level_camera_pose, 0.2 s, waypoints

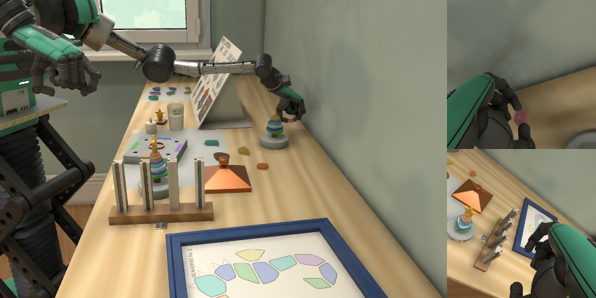R -289 196 695, -1 100 0, 100 1 1, 30, tips 16 16 107, 16 78 108, 6 44 74, -10 40 66, -22 39 59. L 223 426 1212, -1 100 1, -91 -1 -42, 10, tips 17 -29 107, 18 -64 108, 6 -44 67, -10 -41 60, -21 -40 54. Base. Camera 1268, 0 40 92, 100 0 0
R428549424499600500600501501030t500500500i500500500m500500500r500500500l500500500 L556606553499600501409499458010t500500500i500500500m500500500r500500500l500500500 B500500500

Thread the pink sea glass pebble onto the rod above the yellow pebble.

Rt500499500m500500499 L554594552499600501408499462007t500498499i500504498
